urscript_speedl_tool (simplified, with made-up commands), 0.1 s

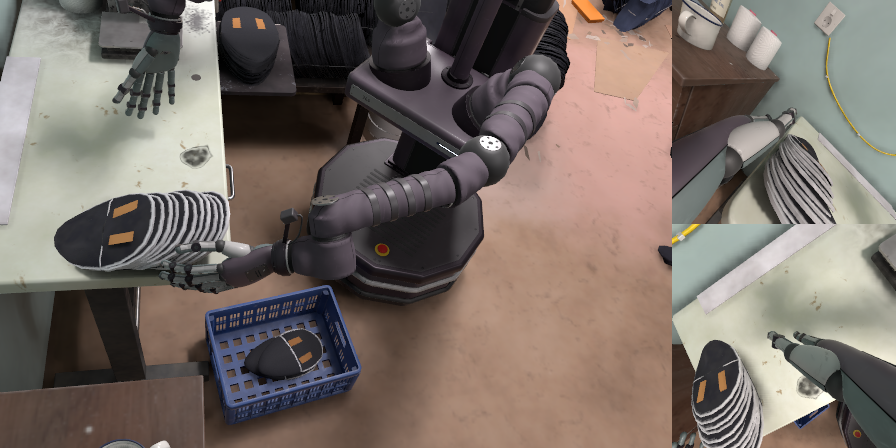R -203 829 849, 29 53 -80, -47 80 36, 54, tips 77 100 97, 36 161 108, 6 176 111, -25 165 105, -53 137 92. L -88 897 605, -69 31 65, 63 -19 76, 18, tips 72 -103 95, 32 -129 133, 6 -142 140, -21 -135 133, -46 -112 114. Camera 1739, 14 80 59, 98 -17 0

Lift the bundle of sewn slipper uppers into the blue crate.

right: speedl(in_tool([0.000, 0.000, 0.000, 0.00, 0.00, 0.00]), a=5)
right: rq_move(135)
right: set_thumb([0.000, 0.000, 0.000])
right: set_index([0.000, 0.000, 0.000])
right: set_middle([0.000, 0.000, 0.000])
right: set_ring([0.000, 0.000, 0.000])
right: set_little([0.000, 0.000, 0.000])
left: speedl(in_tool([-0.005, -0.003, 0.050, 0.00, 0.00, 0.00]), a=5)
left: rq_move(205)
left: set_thumb([0.039, 0.023, 0.011])
left: set_index([0.004, -0.035, -0.018])
left: set_middle([0.000, -0.016, -0.005])
left: set_ring([0.000, 0.000, 0.000])
left: set_little([-0.005, -0.011, -0.006])
